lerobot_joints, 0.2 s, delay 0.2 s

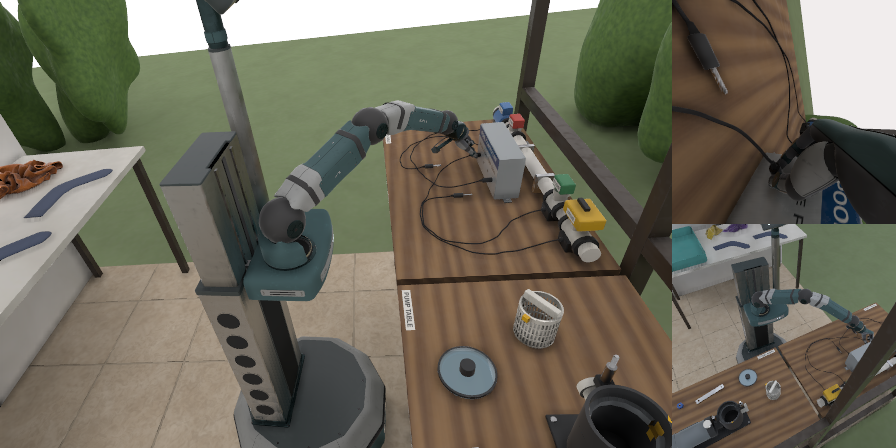R joints -49 62 53 15 -54, 602 603 57, 61 -3 -79, 1 100 -3, 2, tips 15 35 124, 16 59 126, 7 45 63. Torso joints 547. Base. Camera 368 -789 839, -17 77 -61, 99 13 -11
{"j1.pos": -49.3, "j2.pos": 62.0, "j3.pos": 53.5, "j4.pos": 14.8, "j5.pos": -53.6, "grip.pos": 2, "thumb_x.pos": 14.8, "thumb_y.pos": 35.1, "thumb_z.pos": 124.1, "index_x.pos": 16.1, "index_y.pos": 59.2, "index_z.pos": 125.7, "middle_x.pos": 6.8, "middle_y.pos": 44.6, "middle_z.pos": 62.6, "t1.pos": 547.0, "forward.pos": 0.0, "left.pos": 0.0, "turn_left.pos": 0.0}

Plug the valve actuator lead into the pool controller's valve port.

{"j1.pos": -49.4, "j2.pos": 62.1, "j3.pos": 53.2, "j4.pos": 15.1, "j5.pos": -53.6, "grip.pos": 0, "thumb_x.pos": 18.1, "thumb_y.pos": 58.4, "thumb_z.pos": 115.1, "index_x.pos": 20.3, "index_y.pos": 35.3, "index_z.pos": 115.8, "middle_x.pos": 6.7, "middle_y.pos": 44.2, "middle_z.pos": 63.3, "t1.pos": 547.1, "forward.pos": -0.1, "left.pos": 0.0, "turn_left.pos": 0.0}
